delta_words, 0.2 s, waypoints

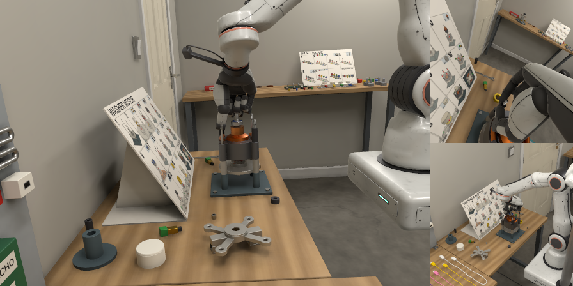R 7 214 918, -17 98 4, 14 -2 99, 2, tips 25 49 154, 26 80 157, 9 64 89, -14 61 79, -31 60 72. Base. Camera 1165, -2 27 96, 100 6 0

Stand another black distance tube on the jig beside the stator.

R right 0 tipaway 0 open 9t500492500i499509499m500499503r500499502l500499502 B500499500
